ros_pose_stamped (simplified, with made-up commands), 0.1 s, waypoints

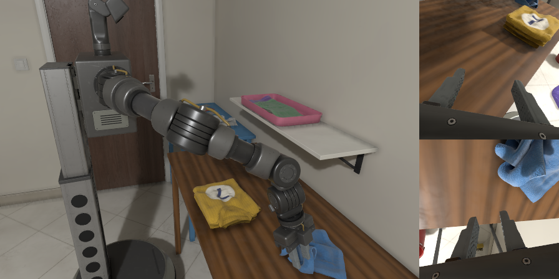R 479 -733 107, 25 -18 -95, 95 26 20, 32. L 383 136 140, 43 -75 -50, -87 -50 -1, 70. Base. Camera 27 -1169 699, 35 86 -38, 93 -37 1
right_pose: {position: {x: 0.4790, y: -0.7330, z: 0.1073}, orientation: {x: 0.610, y: 0.777, z: 0.007, w: 0.155}}
right_gripper: {position: 0.0321}
left_pose: {position: {x: 0.3828, y: 0.1358, z: 0.1400}, orientation: {x: 0.748, y: -0.436, z: 0.434, w: 0.249}}
left_gripper: {position: 0.0704}
base: {forward: 0.0000, left: 0.0000, turn_left: 0.000}

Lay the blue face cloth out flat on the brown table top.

right_pose: {position: {x: 0.4807, y: -0.7503, z: 0.1039}, orientation: {x: 0.554, y: 0.816, z: -0.013, w: 0.164}}
right_gripper: {position: 0.0306}
left_pose: {position: {x: 0.3827, y: 0.1358, z: 0.1401}, orientation: {x: 0.748, y: -0.436, z: 0.434, w: 0.249}}
base: {forward: 0.0000, left: 0.0000, turn_left: -0.001}
